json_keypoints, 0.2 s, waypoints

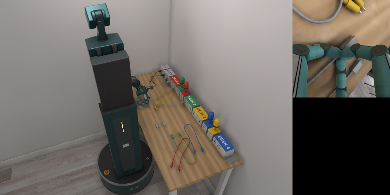R 89 -260 8, -63 -7 -77, -48 82 32, 1, tips 0 -10 136, 5 3 133, -9 5 136. Base. Camera -1189 141 1287, 71 -23 -67, -34 -94 -4
{"arm": {"points": [164.6, -252.0, 100.7, 94.2, -268.7, 4.5, 84.2, -251.6, 11.1], "thumb": [0.0, -9.9, 135.8], "index": [5.1, 3.0, 133.2], "middle": [-9.0, 5.2, 136.2]}, "base": [0.0, 0.0, 0.000]}

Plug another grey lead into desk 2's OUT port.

{"arm": {"points": [164.4, -251.8, 100.0, 96.7, -273.7, 2.0, 80.9, -246.5, 12.5], "thumb": [0.0, 9.3, 118.3], "index": [-15.8, -9.0, 111.2], "middle": [15.9, -9.0, 108.2]}, "base": [0.2, 0.0, 0.000]}
